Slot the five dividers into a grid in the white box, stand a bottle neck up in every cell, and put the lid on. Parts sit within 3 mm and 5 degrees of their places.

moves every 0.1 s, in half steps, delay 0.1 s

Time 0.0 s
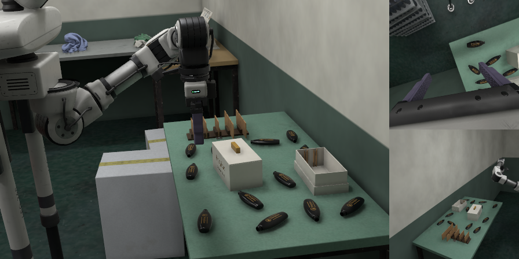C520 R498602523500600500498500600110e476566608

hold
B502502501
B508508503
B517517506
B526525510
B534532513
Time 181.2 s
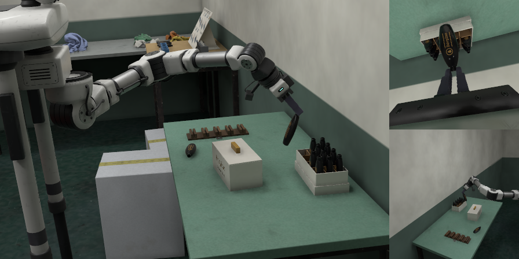C520 R574623620562579506490500599012e463590665

R506502503501500494500
R515506506501500484500
R530512515502498464500
R539518520504498448500
R536536518506500450500
R525552510504502464500
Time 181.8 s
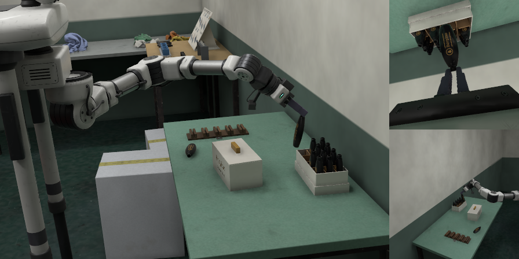C520 R580625623577563509488501599012e460596669

R514564504501500480500
R504566501e496558501
R500566500e498552498
R500564500
R500558500
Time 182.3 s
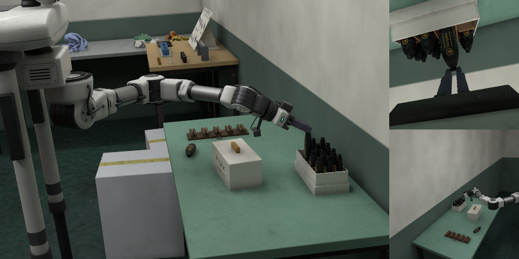C520 R583640625587549509489501599012e457612670

R500550500
R500534500
R500522500
hold
hold
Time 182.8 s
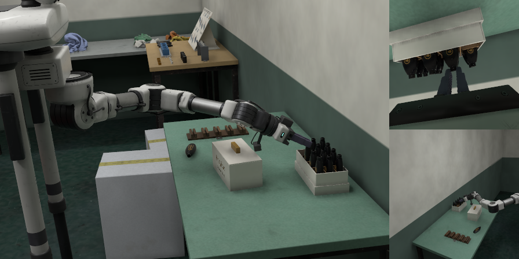C520 R583651625586549509489501599012e457619670

hold
R500502500500500500518
hold
hold
hold
hold
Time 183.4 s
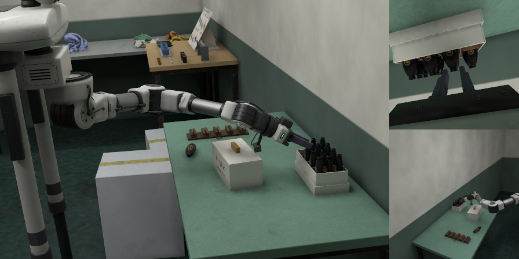C520 R583652625587549510489501599030e457619670

hold
R496490499
R492472499
R482448501495496503500
R467424507487488508500
R449432516473472516500
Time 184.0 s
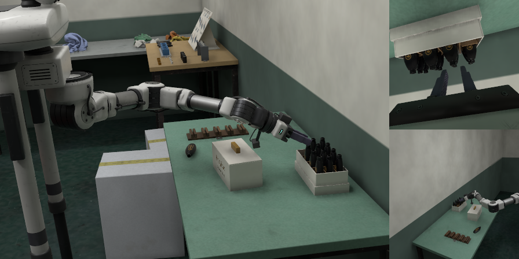C520 R582647625586550510488502599030e456616671

R435462526458452524500
R430494531449436528500
R428512535449426530500
R427518537455420527500e511514492
R425518539462416524500
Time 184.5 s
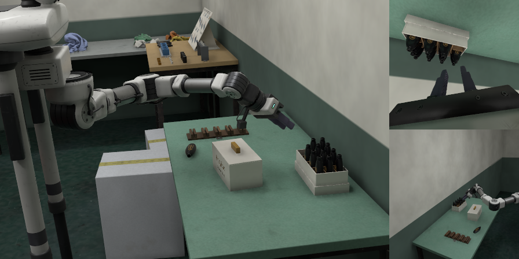C520 R566638631568570521446528580030e454610672

R423518538469412519500
R423516538475408516500e513494492
R423516536482406513500
R423514538490404511500
R423514536495404503500
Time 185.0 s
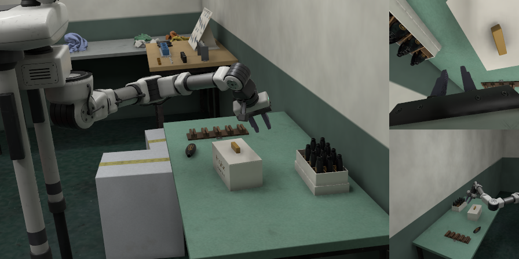C520 R547642640532586539405530511030e457611671

R425510537499406492500e484384510
R428510535499410480500e460294512
R427506539499412467500e445336513
R430514533494414459500e441434515
R436510532493418454500e437474524
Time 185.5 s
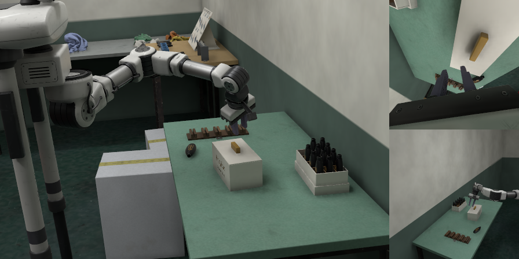C520 R528645649506586551430540441030e451586672

R436508534493418454500e435490528
R434510532493418454500
R436512532495418455500
R436512530495418455500
R436508530495418453500e430500519
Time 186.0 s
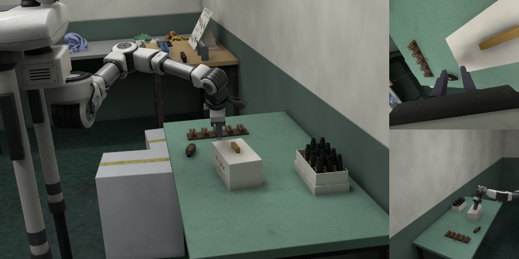C520 R512647657505587550504549413030e435584679

R434508532495418453500e429492513
R434512532497418455500e429500513
R434516532495418455500
R436534530495420455500
R436562530495420455500
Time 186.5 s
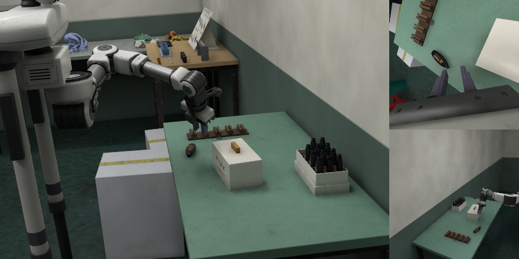C520 R495650665505586550576529442030e416586683

R445578526496430461500
R460572520497448471500
R476550512499468484500
R489524504499486492500
hold
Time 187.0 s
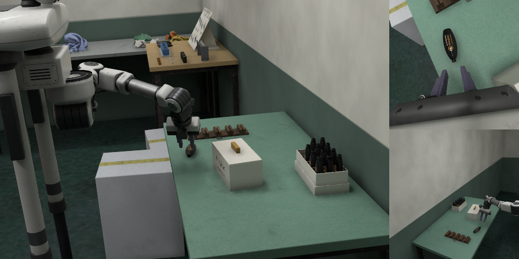C520 R483666671505587550599501490030e402600685

hold
R500500500
R502504502
R502518511
R505536519
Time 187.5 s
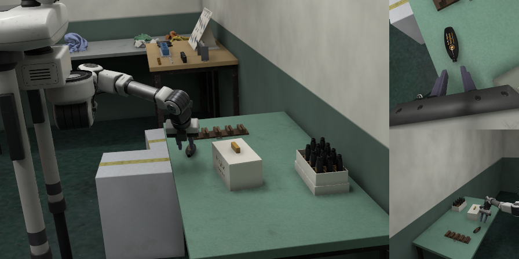C520 R483667672505587550600499491030e402601685

R506548527
R506548527
R502540523500502500500
R501528516500502500470
R501514508
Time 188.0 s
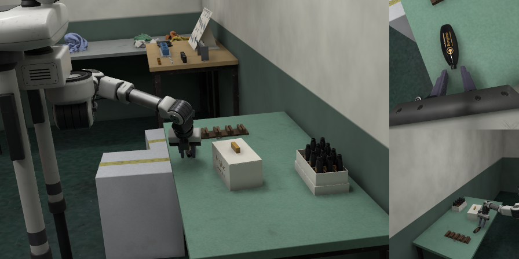C520 R484678678505587550600500491030e401606685

R502504502
hold
hold
hold
R500496500
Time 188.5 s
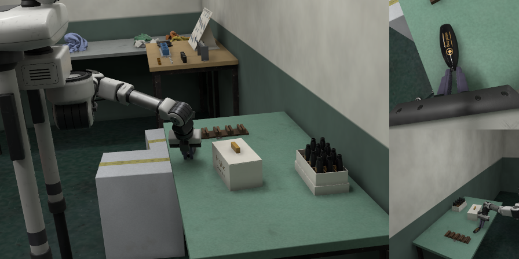C520 R484679678505587550600500490012e401607685

R500482500
R502458498502502502500
R511420494501514506500
R524390488498530512500
R542388476498554522500
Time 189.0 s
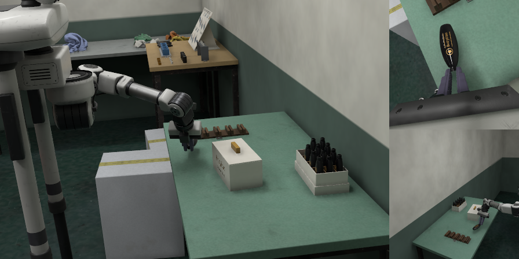C520 R486667677506587550599502484012e401602685

R558408467500576528500
R567440460501588531500
R569462460503592531500
R569476460505594531500
R569476460508594528500
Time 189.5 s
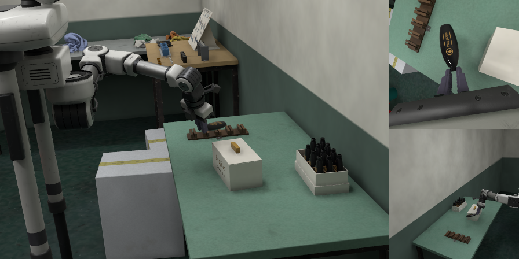C520 R501649668516589543563525426012e410586684

R569476460510594526500
R569476460512594524500
R569476460515594523500
R569476458517594521500
R569476458519594519500
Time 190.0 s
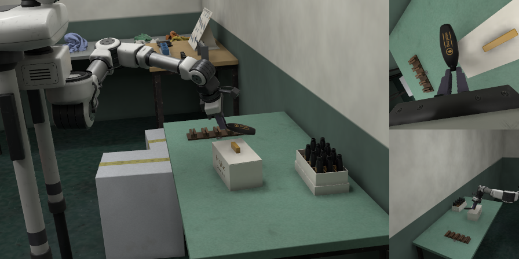C520 R519643658527590534483540410012e422580681

R569476460521594518500
R569476460524594516500
R569476460526594514500
R569476458528594513500
R569476460531594511500
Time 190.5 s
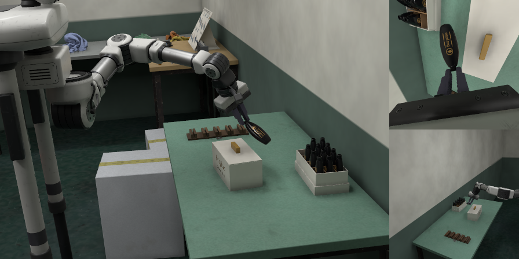C520 R536637648538589525420546462012e434577677

R569474460533592507500
R569474460536592506500
R567474460538590504500
R567476460540588504500
R563478463538580502500
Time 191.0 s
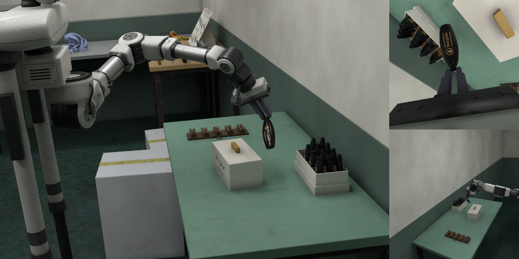C520 R554631638549585517419538545012e444575672

R556480466536572500500
R551480470535566497500
R549480471535564497500
R547482473533558499500
R541484474529552499500
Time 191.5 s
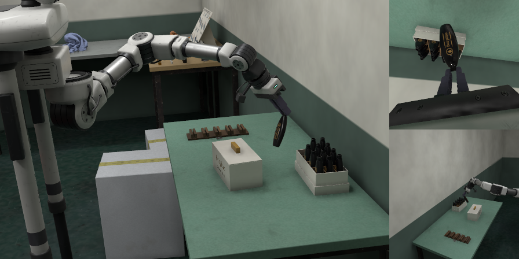C520 R567626630558581510462515591012e453575667

R534488479525542498500
R525490486519532497500
R513494492511516498500
R505498497
hold
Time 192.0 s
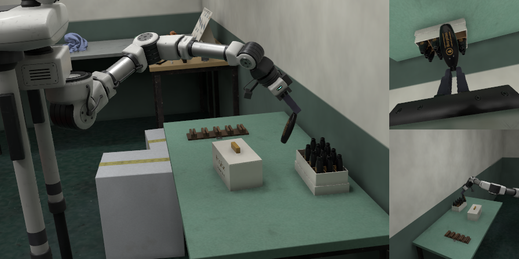C520 R574623626561579507489500599012e458575664

R500500500500500500500
hold
R501502504501500496500
R506504511500500490500
R520508528502500474500
R533512548503500454500e470548538
R534526552504500448500
